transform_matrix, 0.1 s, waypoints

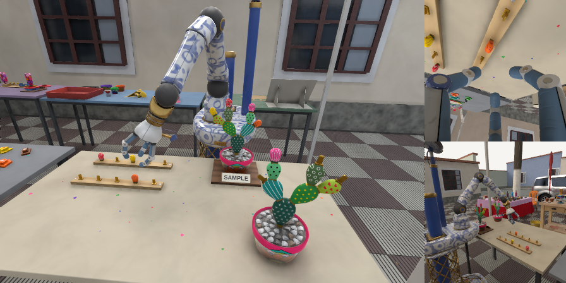R 513 -230 141, 11 -46 -88, 99 5 9, 50, tips 0 -33 146, 29 17 146, -29 17 147. Base. Camera 1125 120 506, -90 -12 -41, -14 99 2
matrix: 0.000 0.994 0.105 0.513 0.885 0.049 -0.464 -0.230 -0.466 0.093 -0.880 0.141; gripper: 0.050; thumb: 0.000 -0.033 0.146; index: 0.029 0.017 0.146; middle: -0.029 0.017 0.147
base: 0.000 0.000 0.000

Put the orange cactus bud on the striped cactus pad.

matrix: -0.006 0.995 0.101 0.506 0.879 0.053 -0.474 -0.251 -0.477 0.086 -0.875 0.106; thumb: 0.000 -0.034 0.146; index: 0.029 0.017 0.147
